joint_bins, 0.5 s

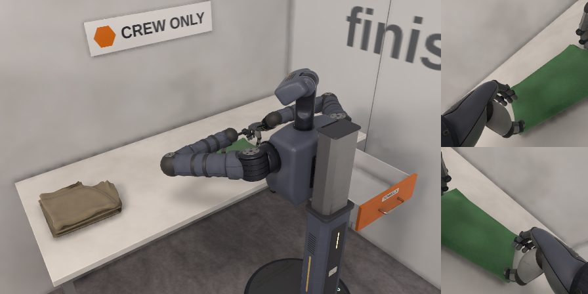R joints 83 45 -92 128 35 -84 88, 504 -123 872, 17 0 -99, 99 -1 17, 48, tips 15 15 124, 21 78 125, 4 79 126, -13 79 122, -27 81 109. L joints 78 41 -88 127 33 -87 86, 504 99 872, 17 -1 -99, -99 1 -17, 47, tips 15 -16 125, 21 -78 126, 4 -79 125, -13 -79 122, -28 -81 109. Torso joints 598. Base. Camera -849 952 1877, 72 -46 -51, -56 -83 -4

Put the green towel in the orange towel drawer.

123 129 125 137 118 123 135 128 128 128 128 128 128 128 128 128 128 128 128 128 128 128 128 124 128 125 135 120 123 133 126 128 128 128 128 128 128 128 128 128 128 128 128 128 128 128 128 128 128 128
